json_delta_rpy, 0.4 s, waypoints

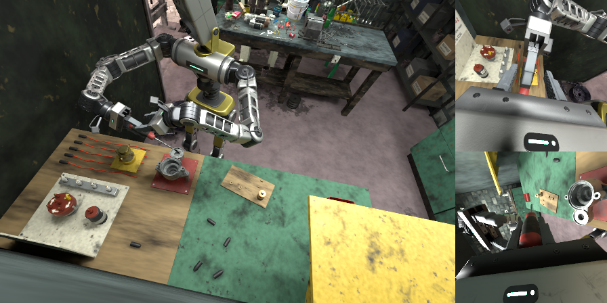R 515 21 343, -15 90 -41, 14 -39 -91, 29. L 506 30 392, 21 -84 -50, -98 -21 -6, 56. Base. Camera 835 490 996, -52 -19 -83, -47 88 9

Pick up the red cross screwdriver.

{"right": {"position": {"x": -0.8, "y": -22.3, "z": -22.9}, "rotation": {"roll": -13.1, "pitch": -3.6, "yaw": -1.3}, "grip": 0.17}, "left": {"position": {"x": -44.7, "y": -13.1, "z": -30.2}, "rotation": {"roll": 7.1, "pitch": 4.1, "yaw": 4.5}}}
